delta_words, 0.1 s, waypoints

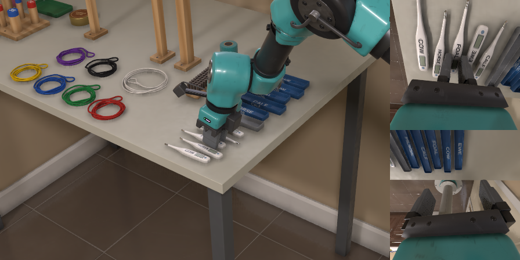R 196 676 1437, 0 100 0, 48 0 88, 94. L -13 850 1205, -20 97 16, 60 -1 80, 18. Camera 869, -4 56 82, 100 7 0

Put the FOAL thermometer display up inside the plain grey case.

L down 1 close 5
